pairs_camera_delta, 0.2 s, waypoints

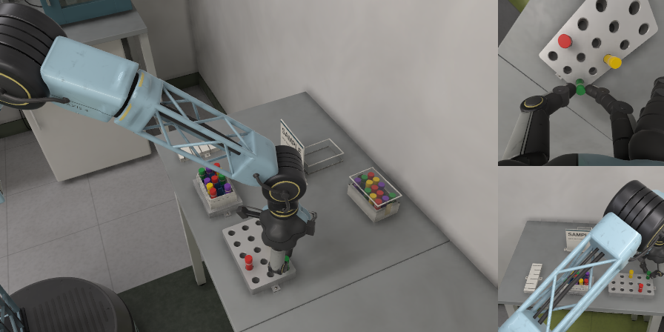R 83 208 1006, 8 69 72, 36 -69 63, 15, tips 0 -21 176, 30 124 157, 0 17 179, -30 125 157. Base. Camera 910, -5 -73 -68

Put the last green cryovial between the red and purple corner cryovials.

position x=+0 y=+0 z=+0 rotation rx=-0.1 ry=-0.3 rz=+0.0 grip=-14 thumb thumb_x=+0 thumb_y=+5 thumb_z=-3 index index_x=+0 index_y=-6 index_z=+5 middle middle_x=+0 middle_y=-10 middle_z=-5 ring ring_x=+0 ring_y=-7 ring_z=+6
